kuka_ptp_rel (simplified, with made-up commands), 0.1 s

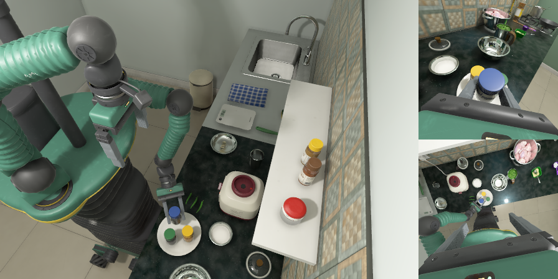R joints 26 2 43 71 -1 108 17, 380 -113 729, 0 0 -100, 0 -100 0, 110. L joints -2 78 14 123 -32 -56 -29, 405 -55 124, 42 -65 -64, -84 -54 0, 51. Torso joints 915. Camera 671 -418 1221, -19 59 -79, 95 30 0

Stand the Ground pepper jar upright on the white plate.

R: PTP_REL {A1 0.05, A2 -0.05, A3 -0.04, A4 0.03, A5 0.04, A6 0.00, A7 -0.08}
L: PTP_REL {A1 -0.34, A2 2.60, A3 -0.39, A4 -2.70, A5 -0.44, A6 0.06, A7 0.05}
L: GRIP(41.4)
